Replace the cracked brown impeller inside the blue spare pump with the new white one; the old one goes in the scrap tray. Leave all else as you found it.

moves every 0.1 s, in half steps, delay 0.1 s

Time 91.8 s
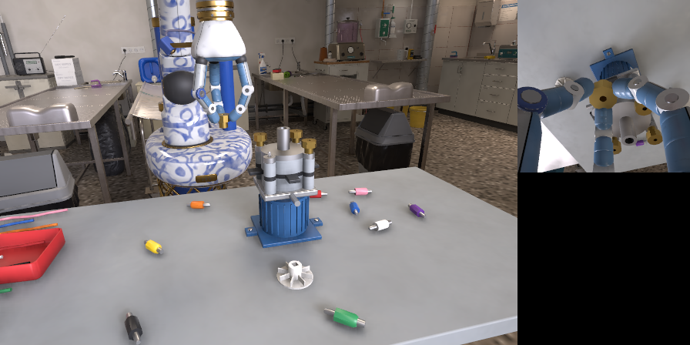C521 R478530396500600500580500560020t500481647i515509646m485509646e451449471

R430562520502616500500
R456588513502614502500
R474608509500614502500
R480618506500616502500
R482618506500614500500
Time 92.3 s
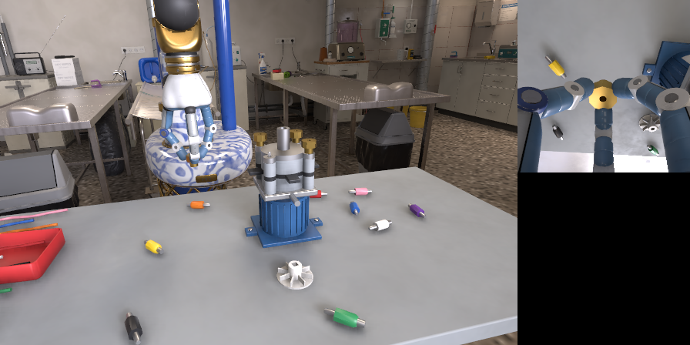C521 R466552399500600500594500467020t500481647i515509646m485509646e450449470

R487608505500602500500
R489594504500584502500
R491574504498556502500e528524463
R496556501498528500500e520520472
R500546502498512500500
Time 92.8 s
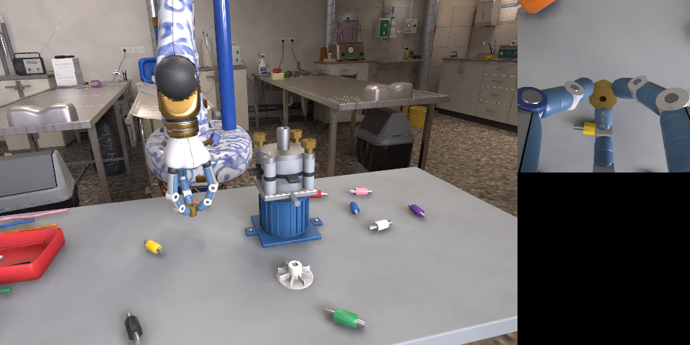C521 R463578401500600500545500411020t500481647i515509646m485509646e457456458

R498540500t500511495i488494494m512491493
R500526500t500504498i496498498m504497498
R500510500t500499500i501500500m499500500
Rt500499500i501500500m499501500
Rt500498500i501500500m499501500
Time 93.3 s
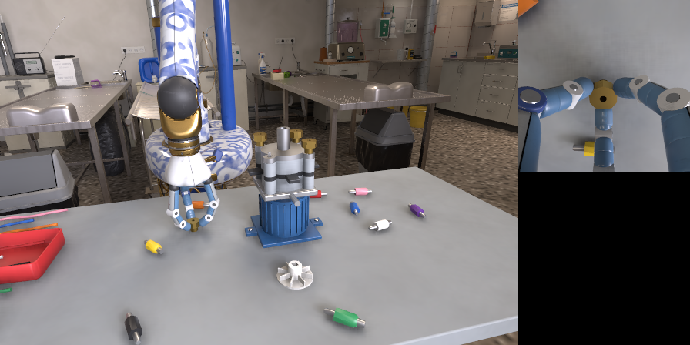C521 R463585400500600500542500409023t500480647i517510646m483510647e459460453

Rt500498500i502501500m498501500
Rt500496500i503502500m497501500
Rt500498500
Rm498501500
R500496500
R500486500
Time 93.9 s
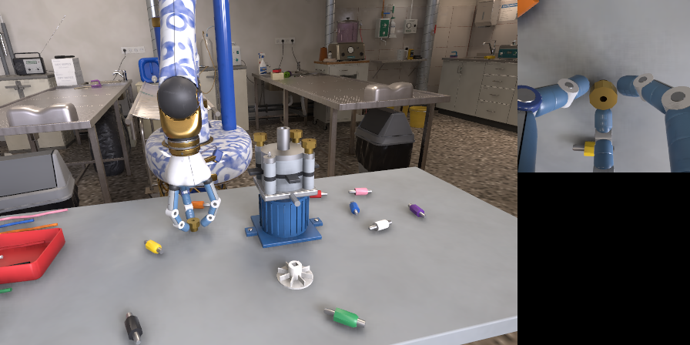C521 R463585400500600500542500409031t500476647i520511647m480511647e459460453

R500468500i501500500
R502448500502506500500t500503500i498499500m503498500
R506424501500530500500t500506500i496497500m505497500
R508406502500556500500
R512394502502578500500t500506500i495498500m505497500
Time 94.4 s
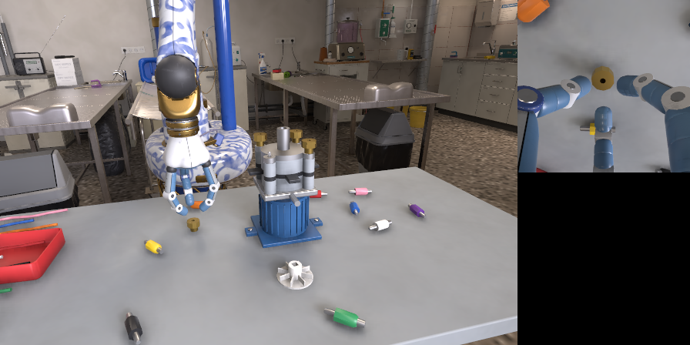C521 R464573401500600500533500406027t500479647i519511647m482510647e458455460

R516386501502592500500t500502499i497499499m503499499
R518384502500598502500t500506497i492496496m508495496
R524386503502602502500t500502499i498499499m503499499
R540402506502604500500t500505498i494496497m507496497
R560424508502606500500t500508497i491494495m510494495
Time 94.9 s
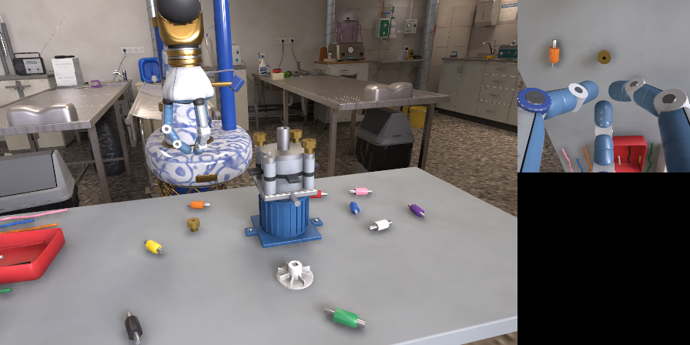C521 R468543402500600500451500413010t500486645i511507644m489506645e456448476

R585450514500606500500t500510495i487493493m513493492
R605474518500606502500t500495503i505503504m494504504
R614492520502602500500m492505504
R617498518500598500500
R610500519500592500500
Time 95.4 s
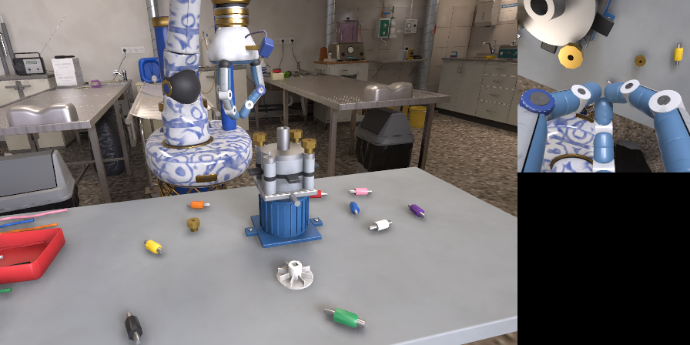C521 R492531406500600500400500493008t500487646i510506645m490506645e462448479

R602502519498586500500
R577506514498566500500
R551510509500544498500
R527516506500526498500
R514522503500512498500
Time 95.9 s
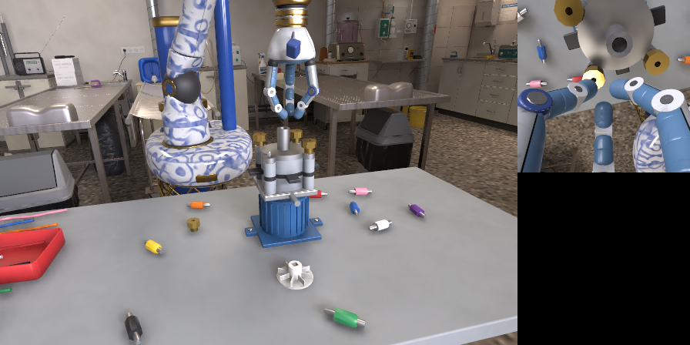C521 R516532410500600501420499560015t500484647i513507647m487508647e475453478

R504524501500504498500
R500524500
R500524500
R500522500
R500514500
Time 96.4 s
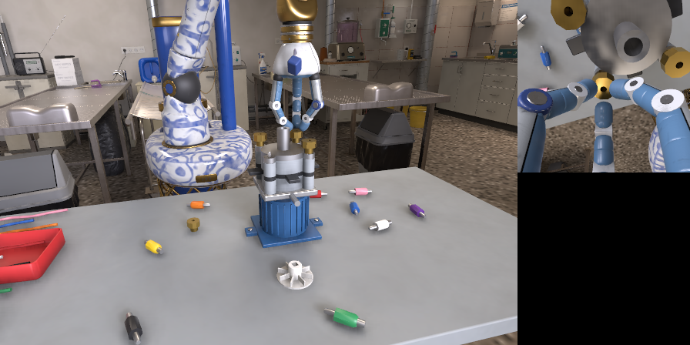C521 R518538410500600500422500562014t500484647i512508646m486508647e476454477

R502512502500500500500
Ri503501502
hold
R502512500502492500500
R502510500502450500500i503501503
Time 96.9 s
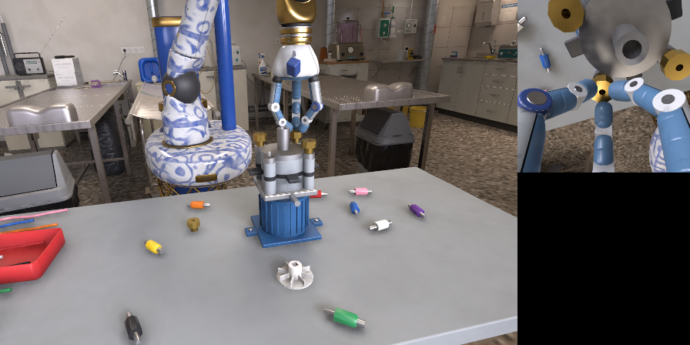C521 R517539410500600500422500562014t500484647i512507645m487508647e476454477

R502508500502404500500i504501503
R502508502502384498500
R502510502502382498500i505501504
R502510502502380498500
R502510502502380498500i506500504
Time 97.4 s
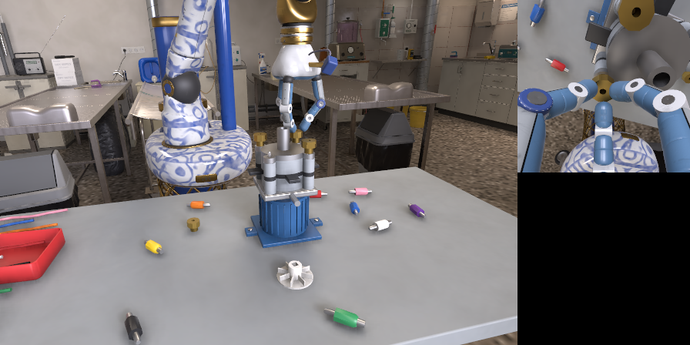C521 R517538410500600500401500486014t500485647i512508645m486508647e474453475

R502510502502378500500
R502510502502380500500
R502512502504380501500i507499503
R500512502504380501500i508499504
R500510502504380501500
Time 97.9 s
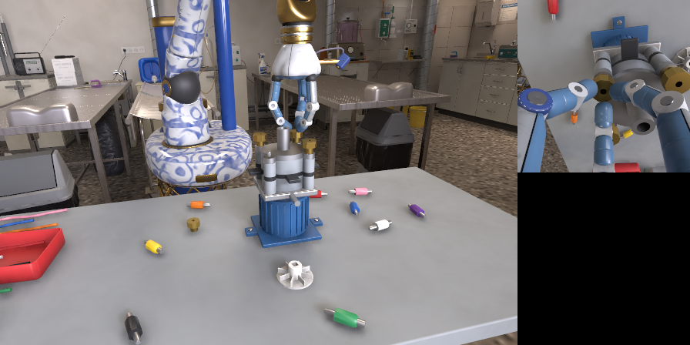C521 R518538410500600499469499405014t500484647i511509646m486508647e470453472

R500510502502378500500i509499504
R500512502502378500500i510499504
R499512504504380503500e498504491
R498510502502378502500i511499504
R498510502502380502500i512499504
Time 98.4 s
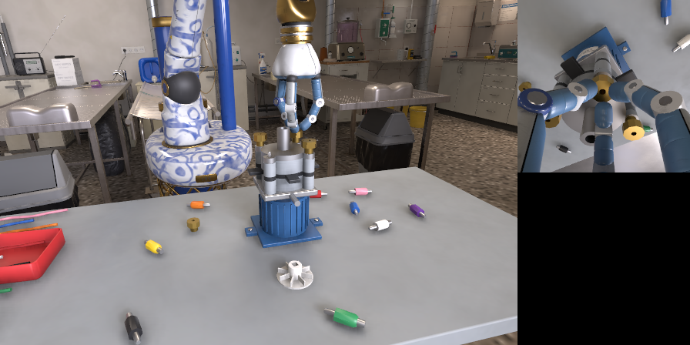C521 R518538410501600500580499440014t500484647i510508646m486508647e466453470

R498510502502380502500i513500504
R498510502502382502500
R498510502502382502500i513500504
R498510502500380502500i514501504
R498510500500378500500
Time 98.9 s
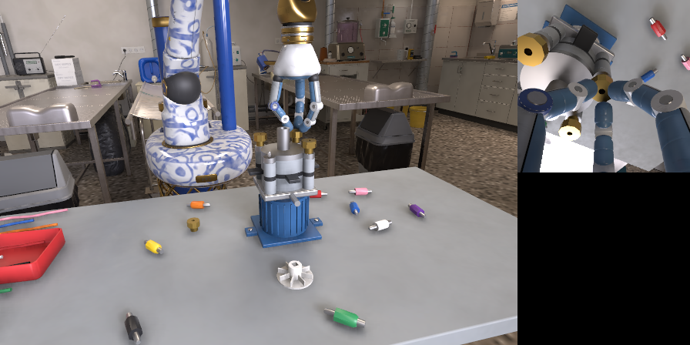C521 R518538410500600500589499546014t500484647i512506646m486508647e464453467

R498510500500380500500i514502505
R498510500500382500500
R496510499500380502500
R496510499500380500500i512503505
R496510497500388500500i512504505
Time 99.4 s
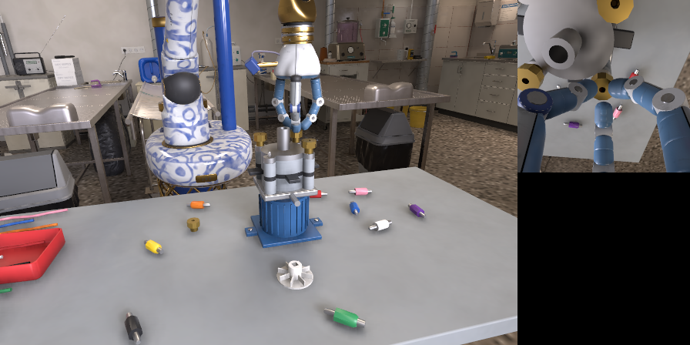C521 R518538411500600500508500600015t500485647i514506646m486508647e461454464

R498510498500430500500
R498510498500476500500
Ri512504506
hold
R498508498
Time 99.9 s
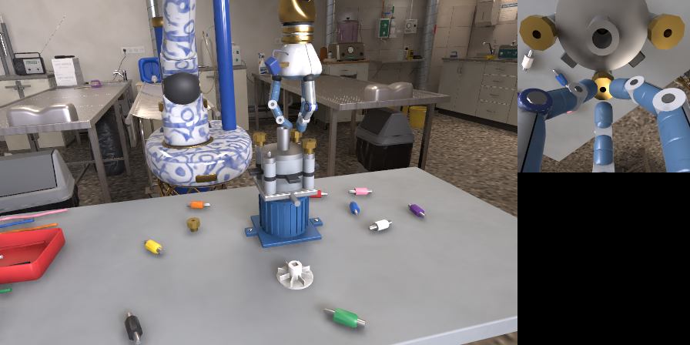C521 R518538411500600500456500590015t500485647i513506646m486508647e459454462

R498502498i512505505
R498494498500508500500
R496494497500550500500i512505504
R500494500500594500500i495499498
R500498500500612500500i490497496
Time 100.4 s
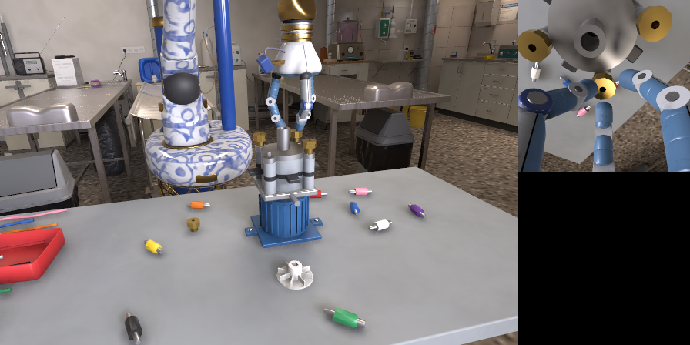C521 R518537410500600500491500600022t500485647i524511651m486508647e460454464

R500500498498618500500i490497496
R500500500498620500500
R500500500500620500500
R500500500500618500500
R500500500500616502500
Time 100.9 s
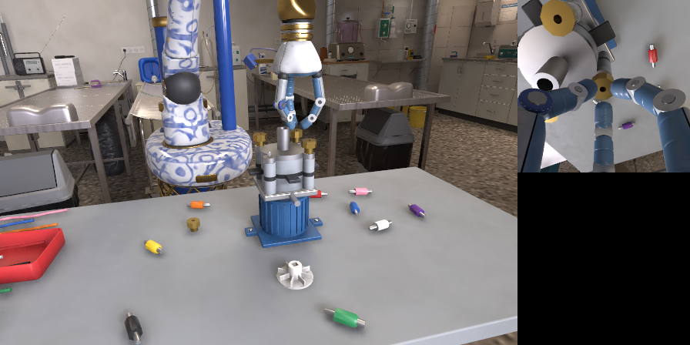C521 R518537410500600500586500551016t500484647i514508647m486508647e463453467

R500498500500618502500
R500500500500618500500
R498500500500618500500
R498500500500616500500
R500500500500618500500
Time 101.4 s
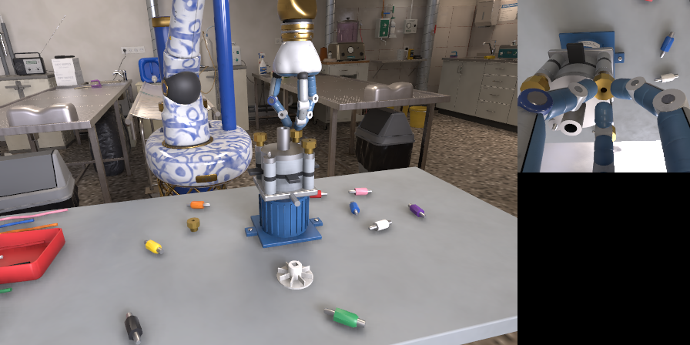C521 R518537410500600500584500445016t500484647i514508647m486508647e466453469

R500500500500620500500
R500500500500620500500
R500500500498618502500
R500500502498618502500
R500500502500618500500
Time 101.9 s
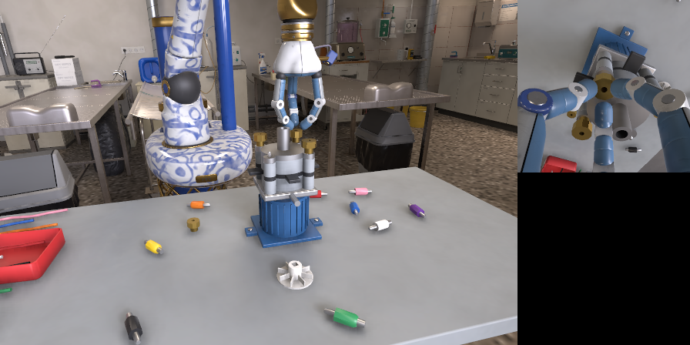C521 R518537410500600500486500401016t500484647i514508647m486508647e469453472

R500500500500618500500
R500500498500616500500
R500498500498620500500e518500514
R498500500498610502500
R500510502500568500500
